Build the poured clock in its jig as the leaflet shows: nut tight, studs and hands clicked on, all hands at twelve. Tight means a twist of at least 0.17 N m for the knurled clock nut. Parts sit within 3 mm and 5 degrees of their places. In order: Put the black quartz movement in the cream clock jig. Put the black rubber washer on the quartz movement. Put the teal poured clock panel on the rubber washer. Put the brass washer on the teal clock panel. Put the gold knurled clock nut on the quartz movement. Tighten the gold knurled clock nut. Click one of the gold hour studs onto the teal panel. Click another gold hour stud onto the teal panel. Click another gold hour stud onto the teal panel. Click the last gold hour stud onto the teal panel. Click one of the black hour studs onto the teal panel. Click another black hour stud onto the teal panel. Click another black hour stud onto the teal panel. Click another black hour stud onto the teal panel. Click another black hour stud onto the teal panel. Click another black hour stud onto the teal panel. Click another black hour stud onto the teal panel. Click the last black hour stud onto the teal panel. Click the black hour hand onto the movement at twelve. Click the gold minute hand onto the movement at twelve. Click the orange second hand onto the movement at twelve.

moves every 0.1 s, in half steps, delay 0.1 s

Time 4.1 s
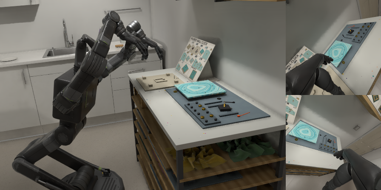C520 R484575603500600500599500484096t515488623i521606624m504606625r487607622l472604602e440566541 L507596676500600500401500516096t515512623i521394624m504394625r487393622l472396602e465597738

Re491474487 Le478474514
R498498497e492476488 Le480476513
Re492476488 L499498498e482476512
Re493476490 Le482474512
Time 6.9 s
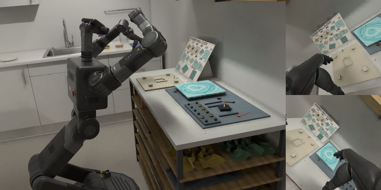C520 R511575654500600500589500545096t515488623i521606624m504606625r487607622l472604602e512555572 L486596727500600500411500455096t515512623i521394624m504394625r487393622l472396602e405586751

B517489555
B515490548
B512491538
B509493528
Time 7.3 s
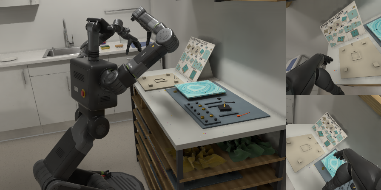C520 R512575670500600500580500560096t515488623i521606624m504606625r487607622l472604602e527555590 L475596738500600500420500440096t515512623i521394624m504394625r487393622l472396602e391586748

B505496518
hold
hold
hold
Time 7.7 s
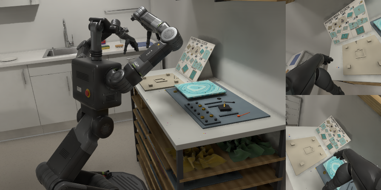C520 R512575676500600500576500564096t515488623i521606624m504606625r487607622l472604602e532555596 L471596741500600500424500435096t515512623i521394624m504394625r487393622l472396602e386586746

hold
hold
hold
R500500496501500502500
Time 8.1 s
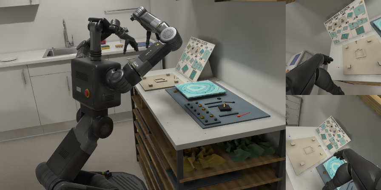C520 R512575676500600500577500564096t515488623i521606624m504606625r487607622l472604602e532555596 L471596741500600500424500436096t515512623i521394624m504394625r487393622l472396602e386586746

R498504497502498506500 L498496497
R497510499503498512500
R498516501505496518500e515520490
R497522502506496524500e520524482
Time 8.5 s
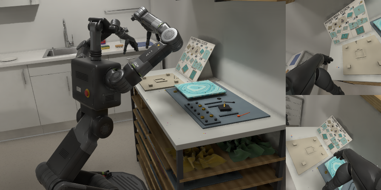C520 R512576676495600501576503565096t515488623i521606624m504606625r487607622l472604602e533556596 L471596741500600500423500436096t515512623i521394624m504394625r487393622l472396602e386586746

R494528502509496532500e525534479
R492530503512496540500e529542474
R491530501515496545500e531552468
R490526499517498551500e529554464
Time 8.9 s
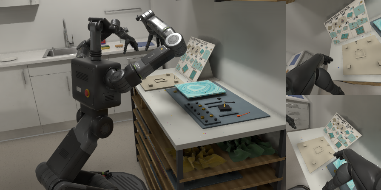C520 R510582677473596506572516568096t515488623i521606624m504606625r487607622l472604602e538563591 L471596741500600500423500436096t515512623i521394624m504394625r487393622l472396602e386586746

R490524499518502557500e529560460
R492516498520504563500e526562452
R497508495521508570500e525570443
R506500491523514576500e520576435
